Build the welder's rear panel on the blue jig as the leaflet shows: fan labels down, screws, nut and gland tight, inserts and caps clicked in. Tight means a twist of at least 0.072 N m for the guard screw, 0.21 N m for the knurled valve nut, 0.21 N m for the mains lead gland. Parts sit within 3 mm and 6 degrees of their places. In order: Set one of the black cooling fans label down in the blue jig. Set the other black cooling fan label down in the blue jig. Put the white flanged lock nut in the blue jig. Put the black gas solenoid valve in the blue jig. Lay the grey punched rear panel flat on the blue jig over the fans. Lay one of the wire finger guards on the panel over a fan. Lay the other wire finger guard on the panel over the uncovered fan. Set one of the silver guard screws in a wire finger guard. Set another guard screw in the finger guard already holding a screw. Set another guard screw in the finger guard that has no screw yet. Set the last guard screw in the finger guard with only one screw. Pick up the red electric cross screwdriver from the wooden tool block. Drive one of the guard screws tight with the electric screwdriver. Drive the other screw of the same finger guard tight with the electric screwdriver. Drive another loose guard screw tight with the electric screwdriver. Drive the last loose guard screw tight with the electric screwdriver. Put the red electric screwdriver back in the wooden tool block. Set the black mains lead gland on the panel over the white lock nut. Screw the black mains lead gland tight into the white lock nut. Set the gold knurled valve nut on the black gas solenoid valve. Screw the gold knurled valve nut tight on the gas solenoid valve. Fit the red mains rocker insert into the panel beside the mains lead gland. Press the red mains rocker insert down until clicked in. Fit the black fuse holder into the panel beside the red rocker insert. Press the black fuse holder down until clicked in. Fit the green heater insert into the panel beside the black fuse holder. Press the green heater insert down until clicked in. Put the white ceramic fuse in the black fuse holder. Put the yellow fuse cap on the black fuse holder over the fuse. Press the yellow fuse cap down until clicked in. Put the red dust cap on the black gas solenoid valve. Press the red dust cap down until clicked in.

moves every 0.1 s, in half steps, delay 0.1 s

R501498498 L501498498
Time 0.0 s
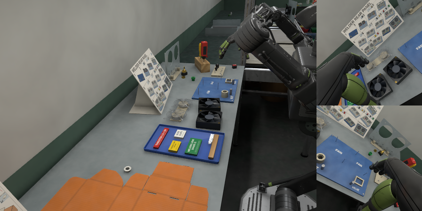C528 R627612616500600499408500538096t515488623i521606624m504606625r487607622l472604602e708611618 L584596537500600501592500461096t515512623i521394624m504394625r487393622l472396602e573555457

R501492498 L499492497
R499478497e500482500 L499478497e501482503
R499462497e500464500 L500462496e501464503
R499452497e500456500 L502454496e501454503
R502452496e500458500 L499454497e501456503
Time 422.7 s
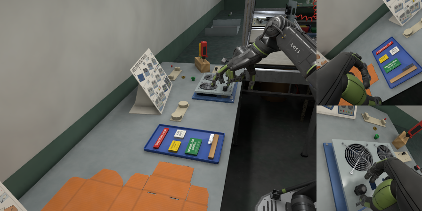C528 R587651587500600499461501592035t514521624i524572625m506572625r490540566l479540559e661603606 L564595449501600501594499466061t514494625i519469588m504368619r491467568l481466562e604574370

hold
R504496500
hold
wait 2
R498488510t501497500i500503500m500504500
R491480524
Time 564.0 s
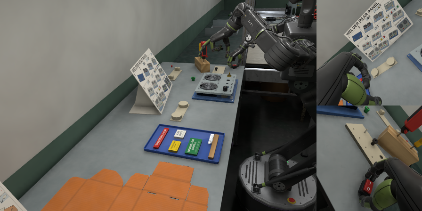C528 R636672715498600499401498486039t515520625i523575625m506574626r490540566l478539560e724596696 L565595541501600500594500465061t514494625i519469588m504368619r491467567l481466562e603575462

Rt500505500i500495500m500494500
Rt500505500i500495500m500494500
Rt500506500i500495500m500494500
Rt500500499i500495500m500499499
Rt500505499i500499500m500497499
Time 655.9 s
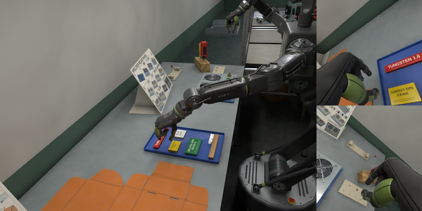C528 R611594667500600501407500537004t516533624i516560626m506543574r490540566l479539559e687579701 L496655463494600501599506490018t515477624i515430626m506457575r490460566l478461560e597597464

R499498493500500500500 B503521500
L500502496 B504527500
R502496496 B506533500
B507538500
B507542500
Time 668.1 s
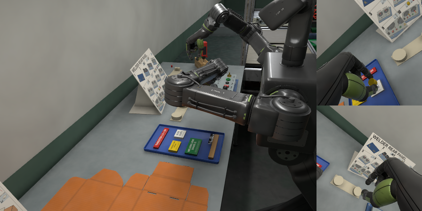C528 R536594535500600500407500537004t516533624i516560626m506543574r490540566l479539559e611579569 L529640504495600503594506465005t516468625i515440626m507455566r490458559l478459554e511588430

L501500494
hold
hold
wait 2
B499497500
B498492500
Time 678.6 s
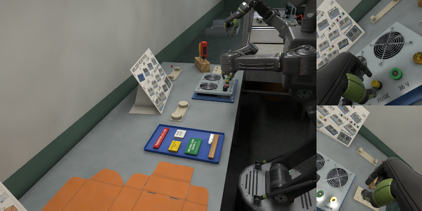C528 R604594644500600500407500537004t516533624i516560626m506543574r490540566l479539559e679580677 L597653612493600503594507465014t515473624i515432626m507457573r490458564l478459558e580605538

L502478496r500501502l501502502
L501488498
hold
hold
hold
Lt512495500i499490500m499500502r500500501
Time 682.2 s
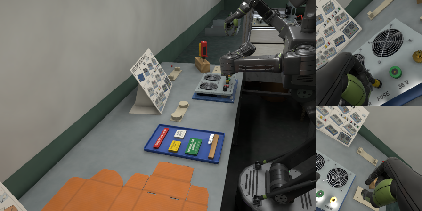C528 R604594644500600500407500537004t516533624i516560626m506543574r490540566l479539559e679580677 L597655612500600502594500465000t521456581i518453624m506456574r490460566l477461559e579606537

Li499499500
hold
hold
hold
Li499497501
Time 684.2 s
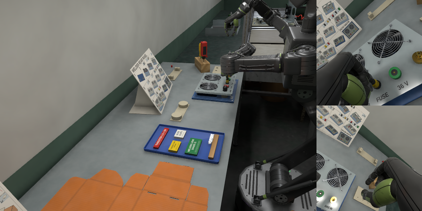C528 R604594644500600500407500537004t516533624i516560626m506543574r490540566l479539559e679580677 L597655612500600503594501465000t521456581i517454624m506456574r490460566l477461559e579606537

L502500495i498492502
L502500495498500499500i498492502
Li498491502
L500502496
Li498491502
hold
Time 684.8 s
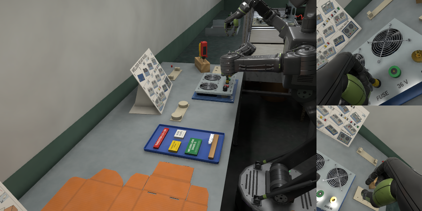C528 R604594644500600500407500537004t516533624i516560626m506543574r490540566l479539559e679580677 L598655612501600502594500465000t521456581i517452625m506456574r490460566l477461559e579606537

hold
Rt499492501i499508500 L498484495
L496464489e495472498
L488440473i500499500e484444482
Rt500498500e504502502 L482428452i500503499e476420461
L474430431i501503499e469420438
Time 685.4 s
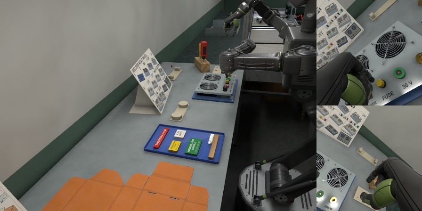C528 R604594644500600500407500537014t515526625i515568626m506544574r490540566l479539559e679580677 L596648610500600501594500465000t521456581i517449625m506456574r490460566l477461559e577600535

L468442415e470446422
L465446409i500498501e473450411
L465450407499500497500i499498501e481442403
L465450409
L465450409
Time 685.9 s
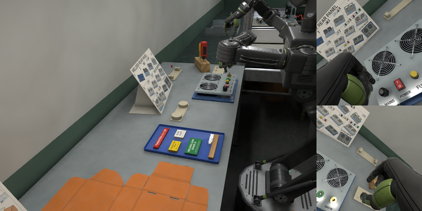C528 R604594644500600500407500537015t515526625i515568626m506544574r490540566l479539559e679580677 L588633589500600502594500465000t521456581i517453624m506456574r490460566l477461559e570583513

L466450410
L465450409
L465450409
L465450409
L466452410e529490394
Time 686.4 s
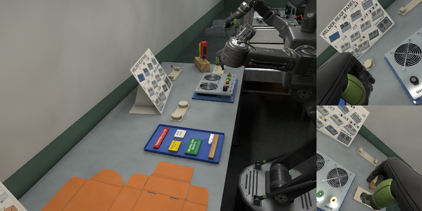C528 R604594644500600500407500537015t515526625i515568626m506544574r490540566l479539559e679580678 L578620565500600502594500465000t521456581i517452625m506456574r490460566l477461559e570578484

L466452410
L466450412501500498500
L465450409
L465452409
L464452411
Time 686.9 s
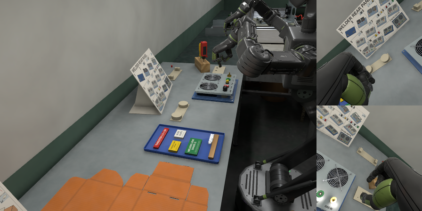C528 R604594644500600500407500537015t515526625i515568626m506544574r490540566l479539559e680580678 L568607541501600502594500465000t521456581i517452625m506456574r490460566l477461559e580578457

L466452416
L470456422
L477466439
L485478460
L494488480
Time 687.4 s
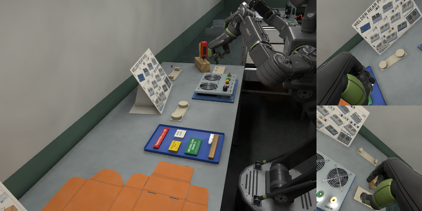C528 R604594644500600500407500537015t515526625i515568626m506544574r490540566l479539559e679580678 L559596520501600502594500465000t521456581i517452625m506456574r490460566l477461559e591581442

hold
hold
L502498501
hold
hold
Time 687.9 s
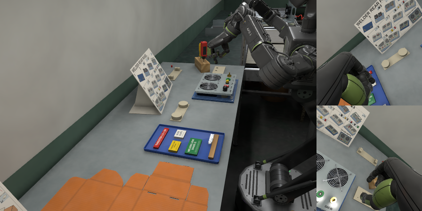C528 R604594644500600500407500537015t515526625i515568626m506544574r490540566l479539559e679580677 L558595517501600501594500465000t521456581i517452625m506456574r490460566l477461559e592582440

R503498497 L504498502
hold
R503498497
hold
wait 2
B503500502
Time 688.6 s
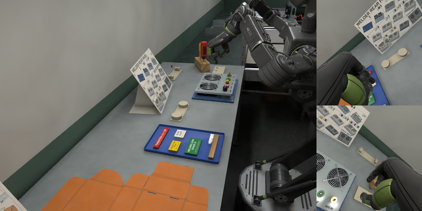C528 R604594643500600500407500537015t515526625i515568626m506544574r490540566l479539559e679580677 L558595518501600501594500465000t521456581i517452625m506456574r490460566l477461559e592582441

B510498509
R498498499 B521496520
B533495530
B543495539
B549494545
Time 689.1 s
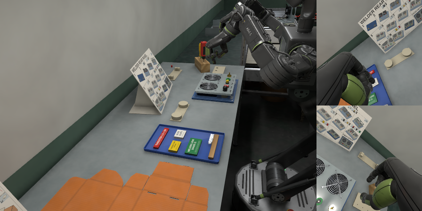C528 R593593643499600501405499532015t515526625i515568626m506544574r490540566l479539559e665580681 L554594515500600501595500470000t521456581i517452625m506456574r490460566l477461559e590582440

B554493549
B556493551
B556493551
B551494548
B546494543
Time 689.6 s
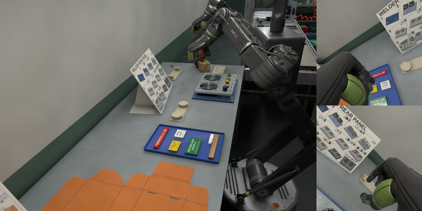C528 R549594639500600500401500515015t515526625i515568626m506544574r490540566l479539559e614580689 L534595506501600501599500488000t521456581i517452625m506456574r490460566l477461559e584582439

B538495535
B529496527
B517497516
B507499507
hold
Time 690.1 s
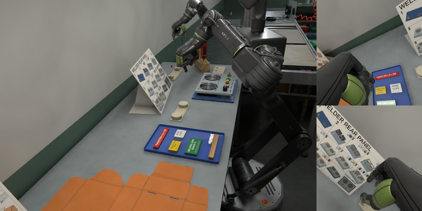C528 R522594631500600501400500503015t515526625i515568626m506544574r490540566l479539559e581580689 L522595497501600501600499500000t521456581i517452625m506456574r490460566l477461559e581582437

hold
hold
hold
hold
hold
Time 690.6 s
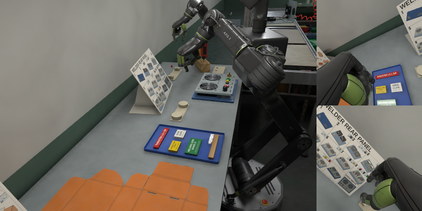C528 R522594631500600500400500503015t515526625i515568626m506544574r490540566l479539559e581580689 L523594497500600501600500500000t521456581i517452625m506456574r490460566l477461559e581582437

hold
hold
hold
R501508516500508500500
R498520534500516500500
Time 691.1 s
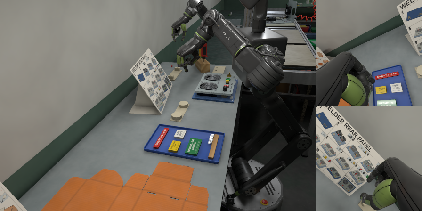C528 R522594631500600500400500503015t515526625i515568626m506544574r490540566l479539559e581580689 L523594497500600501600500500000t521456581i517452625m506456574r490460566l477461559e581582437

R497532554500526500500
R498538567499534502500
R499542574499536502500
R499542574502536501500
R497544573502538501500
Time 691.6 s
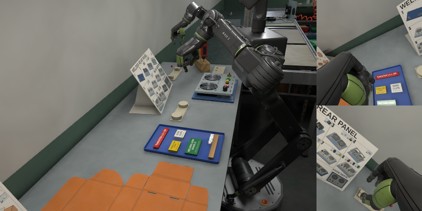C528 R521603646500600500404500527015t515526625i515568626m506544574r490540566l479539559e589586693 L523595497500600501600500500000t521456581i517452625m506456574r490460566l477461559e581582437

R495542573502538501500
R497542573502536501500
R498544576500538500500
R497544573499538502500
R497542573502536501500
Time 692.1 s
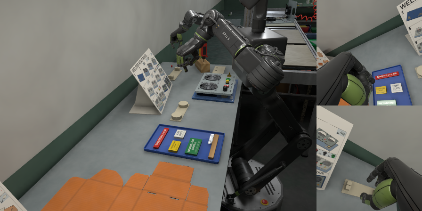C528 R520615666500600501419500559015t515526625i515568626m506544574r490540566l479539559e597591696 L523595497500600501600500500000t521456581i517452625m506456574r490460566l477461559e581582437

R497542573502536501500
R495542573502538501500
R497544573502538501500
R497544573502538501500
R497544573502536501500
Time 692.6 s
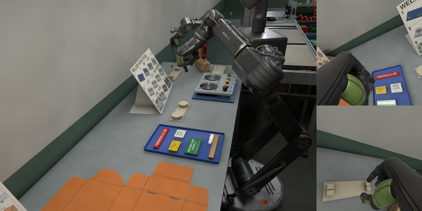C528 R519628686500600501444499583015t515526625i515568626m506544574r490540566l479539559e601593697 L523595497500600501600500500000t521456581i517452625m506456574r490460566l477461559e581582437

R495544574502536501500
R495542573502538501500
R497544573502538501500
R495542573502536501500
R495542573502536501500e472498494 Le500500500
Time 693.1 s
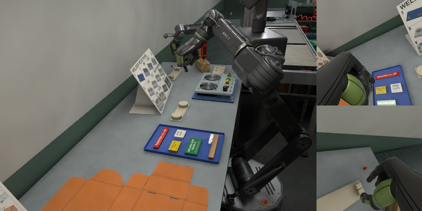C528 R518640707501600502476498597015t515526625i515568626m506544574r490540566l479539559e599595696 L523595497500600501600500500000t521456581i517452625m506456574r490460566l477461559e581582437

R497544573502538501500
R495542573502538501500
R497546573502538501500
R495544573502536501500
R498546572503536499500
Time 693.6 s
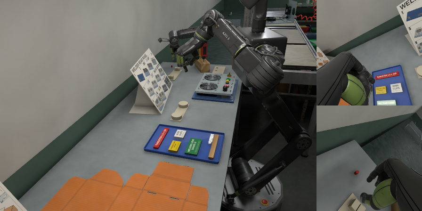C528 R517653727502600502510497599015t515526625i515568626m506544574r490540566l479539559e589596694 L523595497500600501600500500000t521456581i517452625m506456574r490460566l477461559e581582437

R496546566503534499500
R497540545502524501500
R499532526502514501500
R502516510502506501500
hold
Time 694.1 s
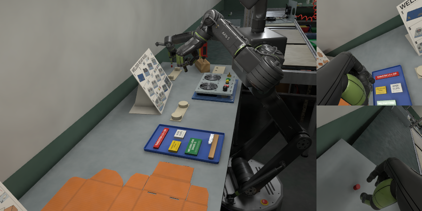C528 R516664742503600503535496594015t515526625i515568626m506544574r490540566l479539559e576601688 L523595498500600501600500500000t521456581i517452625m506456574r490460566l477461559e581582437

hold
hold
hold
hold
R499498497
R499496497
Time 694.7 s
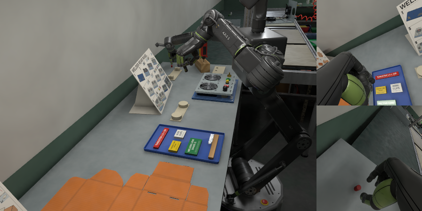C528 R516665742503600504536496593015t515526625i515568626m506544574r490540566l479539559e575602688 L523594497500600501600500500000t521456581i517452625m506456574r490460566l477461559e581582437

hold
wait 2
R497506501502500501500
R495514506503502503500
R496524505
R499530502
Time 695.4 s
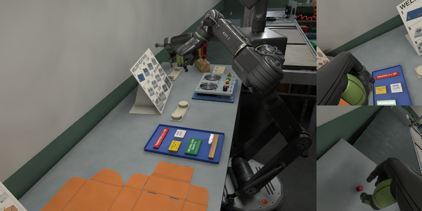C528 R515667743502600505536495593015t515526625i515568626m506544574r490540566l479539559e573603687 L523594497500600501600500500000t521456581i517452625m506456574r490460566l477461559e581582437

R503528499
R501518498
R501508498
hold
hold
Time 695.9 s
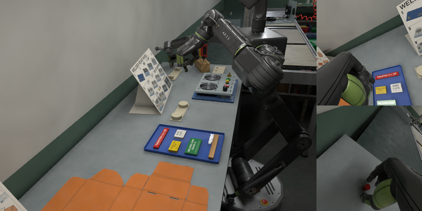C528 R514673744501600505537495593015t514526624i515568626m506544574r490540566l479539559e571606685 L523594497500600501600500500000t521456581i517452625m506456574r490460566l477461559e581582437

hold
Rt500505500i500494500
hold
Rt500506500i500494500
Rt501505500i501494500
Rt501505500i501494500
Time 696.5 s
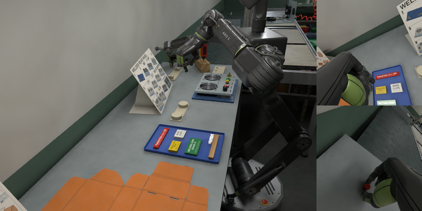C528 R514673743501600505536495593007t514530625i515562626m506543574r490540566l479539559e571606685 L523595497500600501600500500000t521456581i517452625m506456574r490460566l477461559e581582437

Rt501505500i501494500
Rt500506500i500495500
Rt500505498i500495498r500500499
Rt501507497i501493497m500500497r500500497l500500498
hold
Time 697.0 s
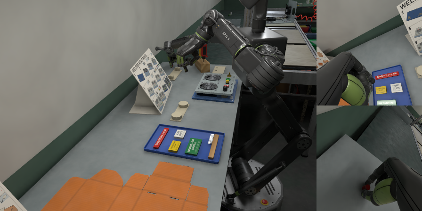C528 R514673743501600505536495593002t515533625i516558626m506544574r490540566l479539559e571606685 L523595497500600501600500500000t521456581i517452625m506456574r490460566l477461559e581582437

Rt500509498i501491498m500500497r500500497l501500497
Rm500500497r500500497
Rm500500497l501501498
hold
Rm500500497r500501498l500501498
R503490499
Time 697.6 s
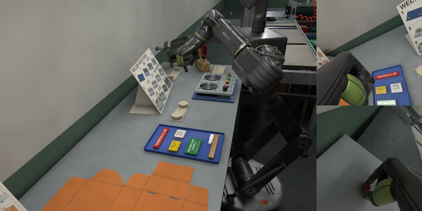C528 R514673744501600505536495593002t515533625i516557626m506544568r490540561l479540555e571606685 L523595497500600501600500500000t521456581i517452625m506456574r490460566l477461559e581582437

R503472497e508480506
R501450483502496501500
R501432459500488500500
R502434433500480500500
R501450410500476500500
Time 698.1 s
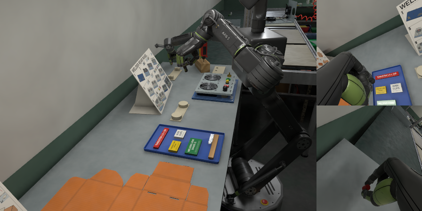C528 R514664740501600505533495594002t515533625i516557626m506544566r490541560l479540554e576601689 L523594498500600501600500500000t521456581i517452625m506456574r490460566l477461559e581582437

R501466397500472500500
R500472394500470500500
R499476392498470499500
R499476392498470499500
R501476393498470499500e504490502
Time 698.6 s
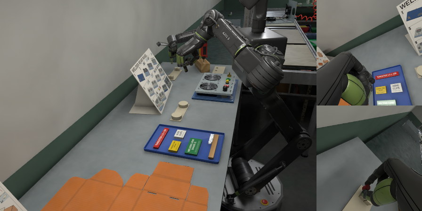C528 R513655714500600506508494600002t515533625i516557626m506544566r490541560l479540554e587597693 L523595497500600501600500500000t521456581i517452625m506456574r490460566l477461559e581582437

R501476393498470499500e496492500
R499476392498470499500e488494497
R499478392501470498500e480496495
R499476392500470500500e476494491
R500478394498470499500e470496489
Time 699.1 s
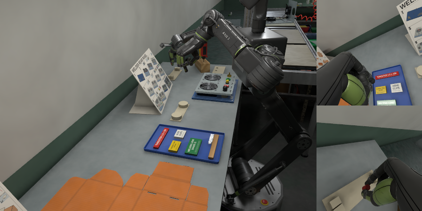C528 R513649686499600506480494598002t515533625i516557626m506544566r490541560l479540554e586596693 L523594497500600501600500500000t521456581i517452625m506456574r490460566l477461559e581582437

R501478397498470499500e469494486
R501478402498472499500
R502482419498478499500
R501486441500482500500
R501492465500490500500
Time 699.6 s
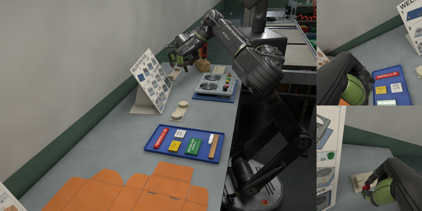C528 R512644659498600505456495590002t515533625i516557626m506544566r490541560l479540554e577594689 L523595497500600501600500500000t521456581i517452625m506456574r490460566l477461559e581582437

hold
hold
hold
hold
hold
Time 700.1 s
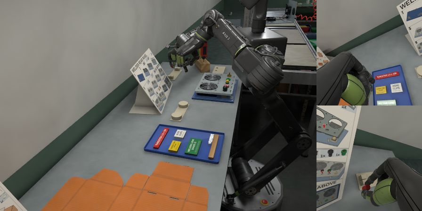C528 R512644655497600505452495588002t515533625i516557626m506544566r490541560l479540554e575594688 L523595497500600501600500500000t521456581i517452625m506456574r490460566l477461559e581582437

R504498502
hold
R502498501
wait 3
B495503496
B485508488
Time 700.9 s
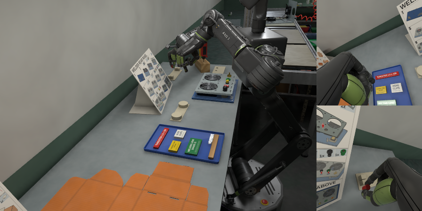C528 R512644655497600505452495588002t515533625i516557626m506544566r490541560l479540554e575594688 L523595497500600501600500500000t521456581i517452625m506456574r490460566l477461559e581582437

B474515480
B465521473
B457526467
B451530461
B447532458
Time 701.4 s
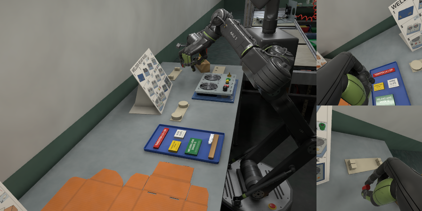C528 R534643655498600505460495591002t515533625i516557626m506544566r490541560l479540554e600594683 L533594497500600501600500492000t521456581i517452625m506456574r490460566l477461559e586582431

B445534456
B444535455
B447533457
B449531460
B455527464
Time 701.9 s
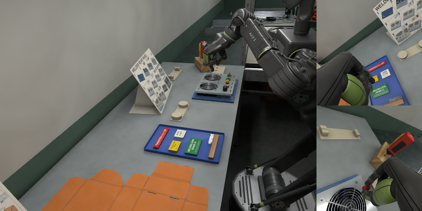C528 R579643649499600505475495597002t515533625i516557626m506544566r490541560l479540554e648594666 L552594493501600501597500476000t521456581i517452625m506456574r490460566l477461559e593582421

B462523470
B471517477
B481511485
B491505493
hold
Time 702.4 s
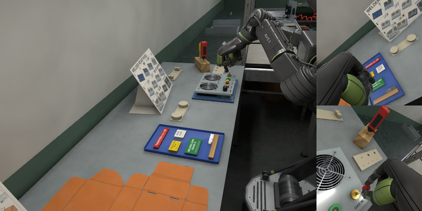C528 R607643641499600506485494599002t515533625i516557626m506544566r490541560l479540554e677594651 L564594488500600502594500466000t521456581i517452625m506456574r490460566l477461559e597582413

hold
hold
hold
hold
hold
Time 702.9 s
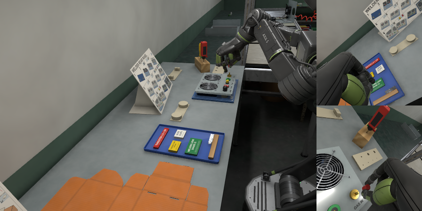C528 R606644642499600505485495599002t515533625i516557626m506544566r490541560l479540554e677594651 L563595490501600501594499466000t521456581i517452625m506456574r490460566l477461559e597582413

hold
hold
R502512501t501508498
R504522500 L503498499
R505526498498500499500
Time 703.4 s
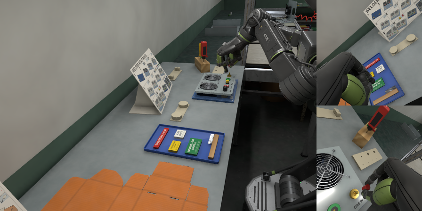C528 R607645642499600505485495599002t515533625i516557626m506544566r490541560l479540554e677595651 L563595489501600501594500466000t521456581i517452625m506456574r490460566l477461559e597582413

R505524498
R504514500
R502504501
hold
hold
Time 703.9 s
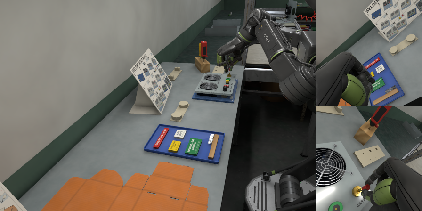C528 R607650642500600504485496599002t515533625i516557626m506544566r490541560l479540554e678596651 L563595489501600501594500466000t521456581i517452625m506456574r490460566l477461559e598582413

R502504496502500501500
R502508496506500501500
R501510498506500501500
R500508500506500501500
hold
